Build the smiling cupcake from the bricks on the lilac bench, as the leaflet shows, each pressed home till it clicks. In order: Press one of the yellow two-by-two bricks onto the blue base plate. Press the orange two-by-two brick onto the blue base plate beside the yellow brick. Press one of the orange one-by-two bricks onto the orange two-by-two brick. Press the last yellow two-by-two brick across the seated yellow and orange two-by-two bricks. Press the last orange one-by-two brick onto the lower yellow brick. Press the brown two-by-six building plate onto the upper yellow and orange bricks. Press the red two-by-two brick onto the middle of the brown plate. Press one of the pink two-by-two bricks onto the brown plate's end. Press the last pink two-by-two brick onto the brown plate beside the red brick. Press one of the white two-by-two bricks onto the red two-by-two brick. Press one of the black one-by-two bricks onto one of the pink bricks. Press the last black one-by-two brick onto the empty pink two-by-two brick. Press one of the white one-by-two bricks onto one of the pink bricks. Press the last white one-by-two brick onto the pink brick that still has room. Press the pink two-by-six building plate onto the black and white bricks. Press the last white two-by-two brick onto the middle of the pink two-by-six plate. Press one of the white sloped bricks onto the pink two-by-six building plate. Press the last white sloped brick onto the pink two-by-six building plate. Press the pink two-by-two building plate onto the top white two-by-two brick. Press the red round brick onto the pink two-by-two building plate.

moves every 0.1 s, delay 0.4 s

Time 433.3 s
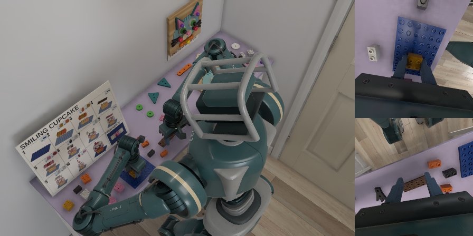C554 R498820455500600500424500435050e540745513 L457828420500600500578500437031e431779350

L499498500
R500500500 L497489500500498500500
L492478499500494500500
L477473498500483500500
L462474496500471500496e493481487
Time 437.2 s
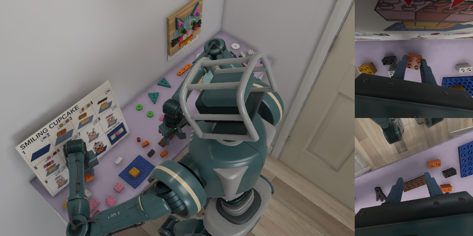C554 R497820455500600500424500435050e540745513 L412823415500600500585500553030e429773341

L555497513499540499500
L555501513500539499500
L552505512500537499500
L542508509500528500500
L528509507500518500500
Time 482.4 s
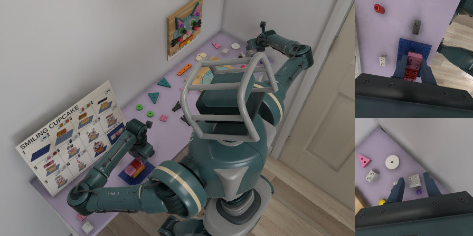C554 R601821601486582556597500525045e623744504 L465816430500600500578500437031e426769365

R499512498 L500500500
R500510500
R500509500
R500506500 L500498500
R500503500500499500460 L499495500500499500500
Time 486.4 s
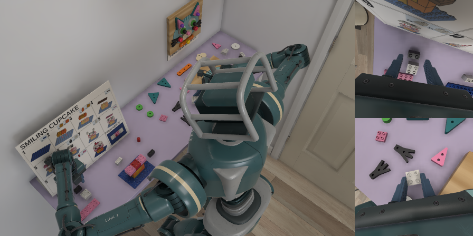C554 R523826514443582496492500600030e621745506 L402821401500600500561500580050e428760331

R500500500
hold
R500498500
R500489500
R500480500500500499500
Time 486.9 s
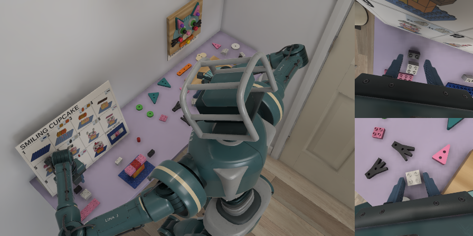C554 R523828514443582496492500600045e619746507 L402821401500600500561500580050e428760331

R500482500500500496500
R500489500500500493503
R499496500501500487500
R499498500501500481500
R499500500501501479500e471501519
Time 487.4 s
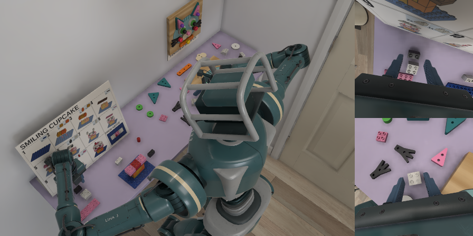C554 R523823514444583496492500600045e621745506 L402821401500600500561500580050e428760331

R500502501502501479500
R501503501502500478500
R501504500501500479500
R500502500501500484500
R500501499501500489500
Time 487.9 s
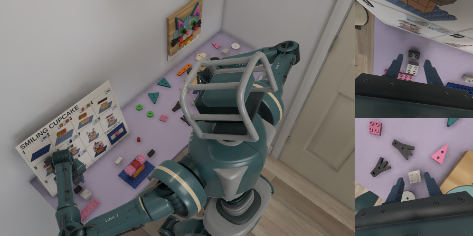C554 R523821514470595498493500600048e613746512 L402821401500600500561500580050e428760331

hold
R500501500500500498500
hold
hold
R500509499
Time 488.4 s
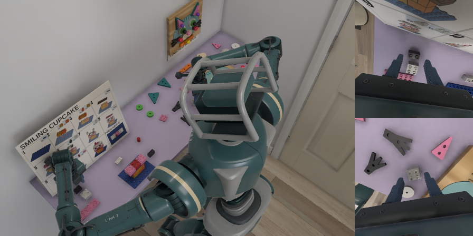C554 R523822515498600500493500600048e596746518 L402821401500600500561500580050e428760331

R499518499
R499519500
R500513500500499500460
R500506500500499500460
R500502500500500500460
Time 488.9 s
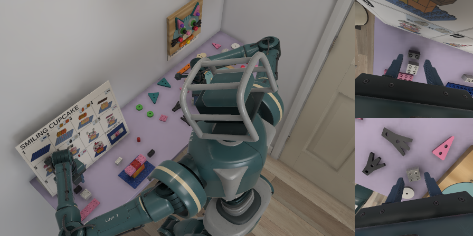C554 R523824514500600500493500600048e595747519 L402821401500600500561500580050e428760331

R500500500500500500467
hold
hold
R500499499
R498489498
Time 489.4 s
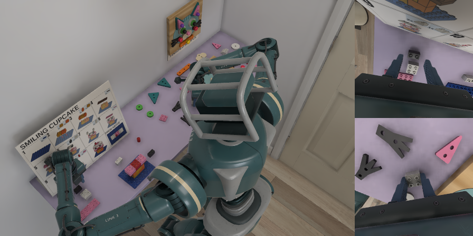C554 R523830514500600500492500600031e593749519 L402821401500600500561500580050e428760331

R495477494500499500500
R487467481500496500500
R478462468500492500500
R471465459500490500500e468488507
R468473453500488500500
R466480450500487500500
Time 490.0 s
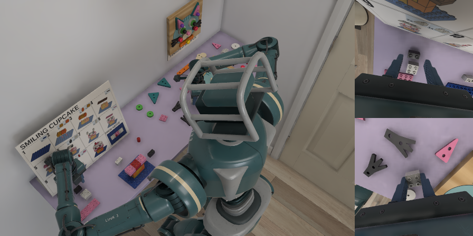C554 R522823512500600500491500600030e593748519 L402821401500600500561500580050e428760331

R464485449499487500500
R464489449499487500500
R464492449500486500500
R464495448500486500500e439497485
R464497447499486500500e439498478
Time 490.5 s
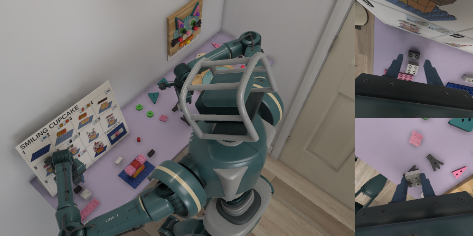C554 R505808489500600501470499595030e575743522 L402821401499600500561500580050e428761331

R464500448499486501500e443500473
R464501448500486501500
R464502448500486501500
R464504448500487500500
R464506448499487500500
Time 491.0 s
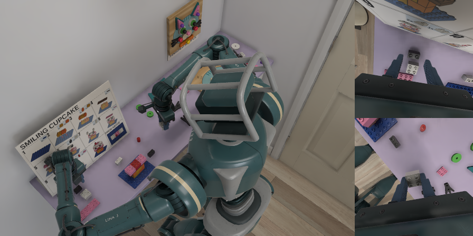C554 R488805464501600500449500586030e542742514 L402821401499600500561500580050e428760331

R466507450499487501500
R473509462500490501500
R482509475500494501500
R491506489
R497502497
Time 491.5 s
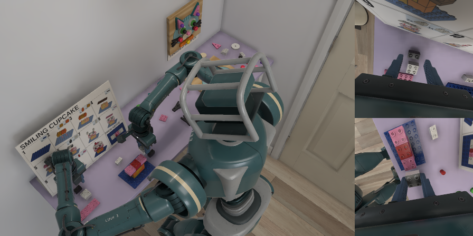C554 R467807433501600500427501569030e515744493 L402821401499600500561500580050e428761331

hold
hold
R499503500
R499505500
R499505500
R500505500
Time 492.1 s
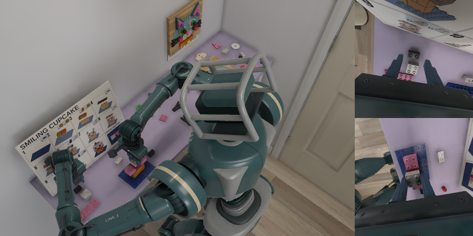C554 R460810423500600500422500563030e507746481 L402821401499600500561500580050e428761331

R500508500
R501512500500500499500
R501512500
R501510500
hold
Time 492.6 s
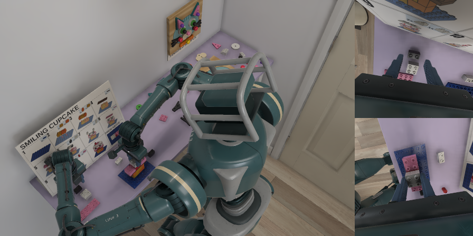C554 R460811423500600500422500563030e507747481 L402821401500600500561500580050e428760331

hold
R501505500 L499510500
R501501500500500499517 L499519500
L499518499
R501500500 L500512500500500500460
L500506500500500500460
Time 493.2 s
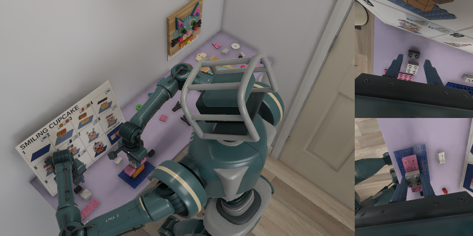C554 R460812423500600500422500563030e506748481 L402821401499600500561500580050e428761331

R500499500 L500504500500500500460
R500498500 L500502500500500500460
R500496501
R502488503500505500500 L500500500
R505479507500513500500
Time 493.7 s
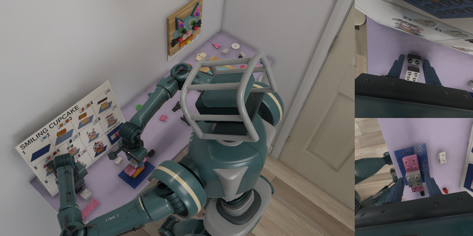C554 R460812423501600500422500563047e506748481 L402829401500600500561500580040e429763332

R511478515500528500500 L500496500
R517482522500541500495 L501491500
R519490525499547500500 L504484501500503500500
R519498525500549500500 L509478503500508500500
R519506525500550500500 L521471507500518500500
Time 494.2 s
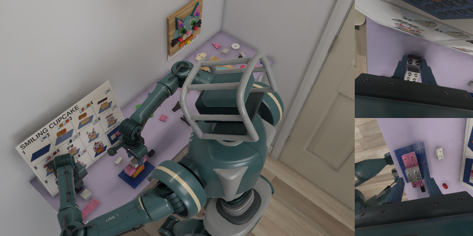C554 R461807424500600500428500570047e507745483 L402829401500600500561500579030e429763332

R518513525500549500500 L534467510500528499500
R518525524500547499500 L541469513500534499500e497492503
R517534522500542499500 L542475513499537499500e496494507
R512535515500529500500 L543480513499539499500e495496512
R506530508500514500500 L544482514500540500500
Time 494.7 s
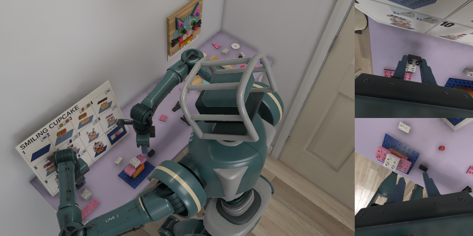C554 R471803437499600500504500600042e517743496 L407819403500600500571500570030e428760331

R502518502500505500500 L544485514500540500500
L545489514500540499500
R499500500 L545493514500540499500
L543497513500538499500
L534502510500529499500
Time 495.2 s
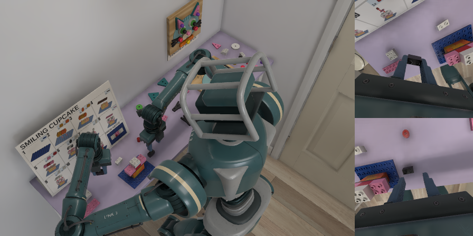C554 R478819447500600500562500579042e525751503 L429806410499600500600501509030e426757335

L522506507500518500500
L511506503500509500500
hold
hold
hold
